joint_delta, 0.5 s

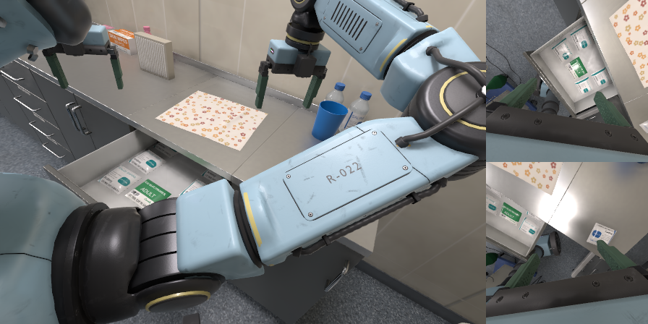R joints 6 116 12 99 120 -101 12, 325 -478 423, 3 2 -100, 3 -100 -2, 110. L joints 117 -4 -100 53 -62 97 -123, 488 -47 386, 0 0 -100, 0 -100 0, 110. Torso joints 223. Camera -107 -254 656, 70 -24 -67, -22 -97 12

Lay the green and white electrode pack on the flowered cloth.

R751335264662403589528500 L494554495519487504465500
